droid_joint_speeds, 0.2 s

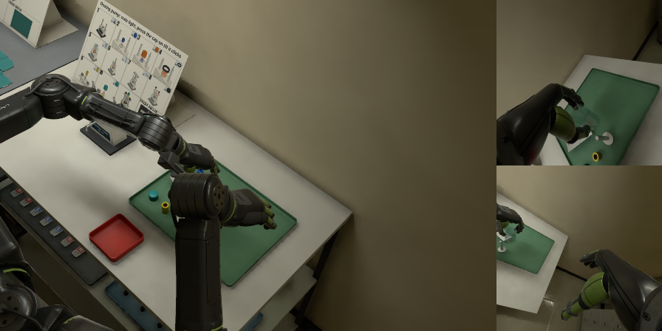R joints 103 64 -51 107 -95 110 -141, 418 -326 1227, 0 0 -100, 100 0 0, 96, tips 15 -12 123, 21 106 124, 4 106 125, -13 107 122, -28 104 102. L joints 87 14 -83 85 57 -75 56, 561 -43 986, -1 0 -100, -95 31 1, 39, tips 15 -19 124, 23 -73 125, 6 -73 125, -10 -43 56, -22 -41 51. Torso joints 406. Base. Camera 9 -709 2017, 50 46 -74, 75 -65 11

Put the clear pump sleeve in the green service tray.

[0.00, -0.01, 0.00, 0.00, 0.00, 0.00, 0.01, 0.00, 0.000, 0.000, 0.000, 0.000, 0.000, 0.000, 0.000, 0.000, 0.000, 0.000, 0.000, 0.000, 0.000, 0.000, 0.000, -0.33, -0.30, -0.15, -0.33, -0.25, 0.37, -0.16, 0.75, 0.000, 0.000, 0.000, 0.000, 0.000, 0.000, 0.000, 0.000, 0.000, 0.000, 0.000, 0.000, 0.000, 0.000, 0.000, 0.000, 0.000, 0.000, 0.00]
